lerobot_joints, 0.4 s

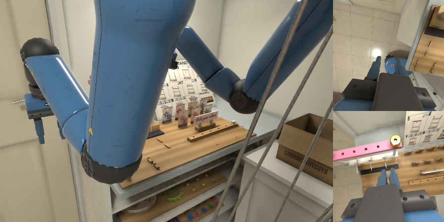R joints -15 21 110 -8 -102 12, 605 -104 275, 50 -1 -87, -1 -100 0, 13. L joints 10 13 108 0 -114 -10, 507 289 179, 12 2 -99, 0 -100 -2, 42. Torso joints 802. Base. Camera -127 353 483, 76 -53 -37, -57 -82 2
{"right_j1.pos": -15.3, "right_j2.pos": 20.9, "right_j3.pos": 109.6, "right_j4.pos": -8.0, "right_j5.pos": -101.6, "right_j6.pos": 12.0, "right_grip.pos": 14, "left_j1.pos": 9.8, "left_j2.pos": 12.5, "left_j3.pos": 108.2, "left_j4.pos": 0.0, "left_j5.pos": -114.0, "left_j6.pos": -10.0, "left_grip.pos": 45, "t1.pos": 802.4, "forward.pos": 0.0, "left.pos": 0.0, "turn_left.pos": 0.0}

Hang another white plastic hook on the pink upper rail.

{"right_j1.pos": -21.9, "right_j2.pos": 32.7, "right_j3.pos": 96.6, "right_j4.pos": -11.0, "right_j5.pos": -101.2, "right_j6.pos": 17.3, "right_grip.pos": 0, "left_j1.pos": 9.8, "left_j2.pos": 12.6, "left_j3.pos": 108.1, "left_j4.pos": 0.0, "left_j5.pos": -114.0, "left_j6.pos": -10.0, "left_grip.pos": 45, "t1.pos": 802.3, "forward.pos": 0.0, "left.pos": -0.1, "turn_left.pos": 0.0}
